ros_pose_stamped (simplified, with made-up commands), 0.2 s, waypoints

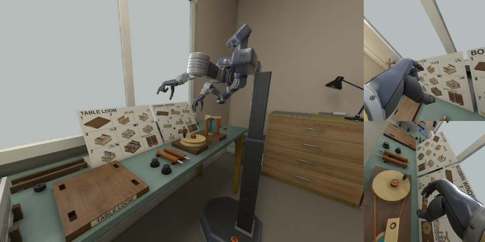R 361 3 281, -1 2 -100, 56 83 1, 42, tips 15 18 124, 23 75 125, 6 75 125, -10 41 66, -21 39 59. L 462 338 412, 39 13 -91, -76 -51 -40, 57, tips 15 2 124, 15 -96 125, 6 -44 74, -10 -40 66, -22 -39 60. Base. Camera -188 1069 438, 55 -81 -21, -83 -56 0
right_pose: {position: {x: 0.3612, y: 0.0028, z: 0.2807}, orientation: {x: -0.290, y: -0.957, z: -0.007, w: 0.009}}
right_gripper: {position: 0.0417}
right_thumb: {thumb_x: 0.0149, thumb_y: 0.0183, thumb_z: 0.1242}
right_index: {index_x: 0.0234, index_y: 0.0747, index_z: 0.1255}
right_middle: {middle_x: 0.0063, middle_y: 0.0753, middle_z: 0.1254}
right_ring: {ring_x: -0.0097, ring_y: 0.0405, ring_z: 0.0655}
right_little: {little_x: -0.0212, little_y: 0.0387, little_z: 0.0594}
left_pose: {position: {x: 0.4616, y: 0.3378, z: 0.4123}, orientation: {x: -0.857, y: 0.471, z: -0.142, w: 0.156}}
left_gripper: {position: 0.0566}
left_thumb: {thumb_x: 0.0151, thumb_y: 0.0018, thumb_z: 0.1241}
left_index: {index_x: 0.0154, index_y: -0.0955, index_z: 0.1254}
left_middle: {middle_x: 0.0064, middle_y: -0.0440, middle_z: 0.0745}
left_ring: {ring_x: -0.0099, ring_y: -0.0403, ring_z: 0.0658}
left_little: {little_x: -0.0218, little_y: -0.0390, little_z: 0.0597}
base: {forward: 0.0000, left: 0.0000, turn_left: 0.000}

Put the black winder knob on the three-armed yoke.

right_pose: {position: {x: 0.3609, y: 0.0036, z: 0.2808}, orientation: {x: -0.290, y: -0.957, z: -0.006, w: 0.009}}
right_gripper: {position: 0.0410}
right_thumb: {thumb_x: 0.0150, thumb_y: 0.0181, thumb_z: 0.1242}
right_index: {index_x: 0.0234, index_y: 0.0746, index_z: 0.1254}
right_middle: {middle_x: 0.0063, middle_y: 0.0747, middle_z: 0.1253}
right_ring: {ring_x: -0.0097, ring_y: 0.0406, ring_z: 0.0648}
right_little: {little_x: -0.0210, little_y: 0.0386, little_z: 0.0593}
left_pose: {position: {x: 0.4617, y: 0.3391, z: 0.4119}, orientation: {x: -0.856, y: 0.473, z: -0.143, w: 0.150}}
left_gripper: {position: 0.0570}
left_thumb: {thumb_x: 0.0150, thumb_y: 0.0019, thumb_z: 0.1246}
left_index: {index_x: 0.0154, index_y: -0.0957, index_z: 0.1254}
left_middle: {middle_x: 0.0064, middle_y: -0.0441, middle_z: 0.0737}
left_ring: {ring_x: -0.0101, ring_y: -0.0400, ring_z: 0.0657}
left_little: {little_x: -0.0216, little_y: -0.0391, little_z: 0.0599}
base: {forward: 0.0258, left: 0.0882, turn_left: 0.041}
